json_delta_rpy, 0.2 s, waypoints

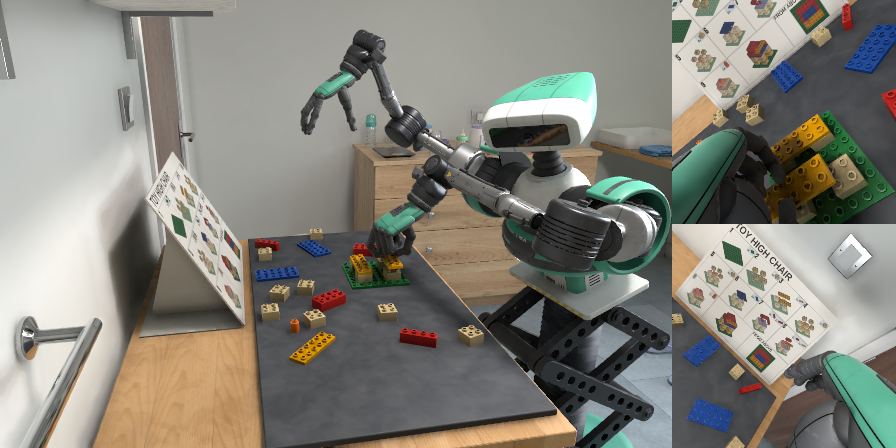R 540 -278 315, 0 -1 -100, 100 0 0, 96, tips 15 -12 123, 21 106 124, 4 106 125, -13 107 122, -28 104 102. L 495 -24 60, -1 -1 -100, -98 18 1, 8, tips 17 -31 107, 19 -62 108, 6 -45 63, -10 -43 56, -22 -42 51. Base. Camera 979 949 513, -33 -89 -32, -94 35 -1

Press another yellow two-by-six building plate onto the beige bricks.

{"right": {"position": {"x": -0.1, "y": 0.3, "z": -0.2}, "thumb": {"thumb_x": -0.1, "thumb_y": 0.0, "thumb_z": 0.0}}, "left": {"position": {"x": -6.7, "y": -19.7, "z": -6.2}, "rotation": {"roll": -0.2, "pitch": -0.1, "yaw": -0.6}, "grip": 0.00, "thumb": {"thumb_x": 1.1, "thumb_y": -12.0, "thumb_z": -6.0}, "index": {"index_x": 1.5, "index_y": 10.5, "index_z": -5.5}, "middle": {"middle_x": 0.0, "middle_y": 0.3, "middle_z": 0.6}, "ring": {"ring_x": -0.2, "ring_y": 0.0, "ring_z": -0.2}, "little": {"little_x": 0.7, "little_y": 0.8, "little_z": 0.2}}}
